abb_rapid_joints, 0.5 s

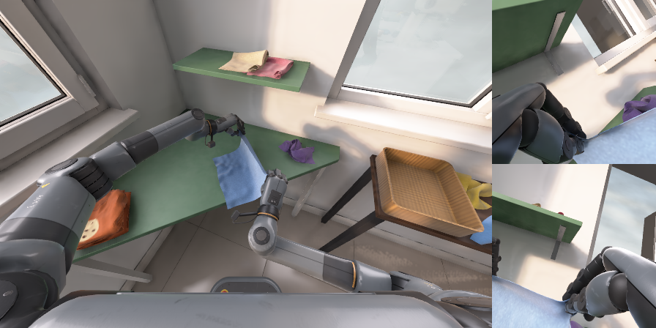R joints 8 34 -67 112 -74 -87 118, 469 -83 921, 86 -5 -51, 44 -42 79, 0, tips 15 45 124, 24 53 125, 6 52 126, -13 48 121. L joints 56 43 -58 75 131 -22 -58, 710 19 917, 27 -55 -79, -50 62 -61, 0, tips 15 -39 123, 24 -48 124, 6 -49 124, -13 -47 121. Torso joints 648. Base. Head 0 50. Camera 127 0 1397, 64 0 -77, 0 -100 0
T_ROB_R: MoveAbsJ [8.2,34.3,-66.6,111.5,-74.1,-87.0,117.7], vmax, fine, tool0;
T_ROB_R: g_MoveTo 0.0;
T_ROB_R: Set_thumb [14.9,45.1,123.9];
T_ROB_R: Set_index [24.0,52.6,125.1];
T_ROB_R: Set_middle [5.6,52.3,126.0];
T_ROB_R: Set_ring [-12.6,47.7,120.5];
T_ROB_L: MoveAbsJ [56.2,43.3,-57.7,74.7,130.7,-21.6,-57.6], vmax, fine, tool0;
T_ROB_L: g_MoveTo 0.0;
T_ROB_L: Set_thumb [15.1,-39.5,123.5];
T_ROB_L: Set_index [23.6,-48.2,124.2];
T_ROB_L: Set_middle [5.6,-48.9,124.3];
T_ROB_L: Set_ring [-12.6,-47.3,121.0];
Set_torso [647.6];
Set_base [0.0,0.0,0.0];
Set_head [0.1,50.5];

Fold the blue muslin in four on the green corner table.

T_ROB_R: MoveAbsJ [8.2,40.9,-65.6,108.2,-73.0,-83.7,123.8], vmax, fine, tool0;
T_ROB_R: g_MoveTo 0.4;
T_ROB_R: Set_thumb [20.7,76.3,109.3];
T_ROB_R: Set_index [22.0,34.5,116.7];
T_ROB_R: Set_middle [5.6,40.5,120.2];
T_ROB_R: Set_ring [-13.1,47.5,120.4];
T_ROB_L: MoveAbsJ [55.8,32.3,-55.2,63.9,128.5,-20.8,-60.3], vmax, fine, tool0;
T_ROB_L: Set_thumb [20.4,-68.1,110.0];
T_ROB_L: Set_index [21.7,-30.9,115.7];
T_ROB_L: Set_middle [5.6,-40.8,119.6];
T_ROB_L: Set_ring [-13.1,-48.0,121.0];
